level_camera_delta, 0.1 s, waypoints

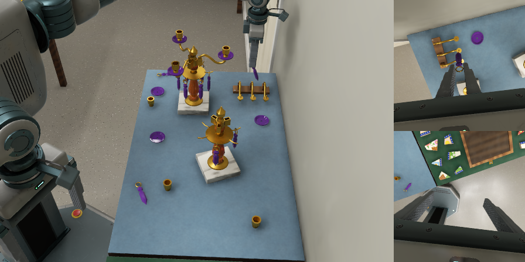R -257 641 384, 0 100 0, -50 0 -87, 128. L 204 858 1210, 0 100 0, -12 0 -99, 21. Base. Camera 1821, 0 71 71, 100 0 0

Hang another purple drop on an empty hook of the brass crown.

R499500500500500500500 L503495444499499500499 B500500500
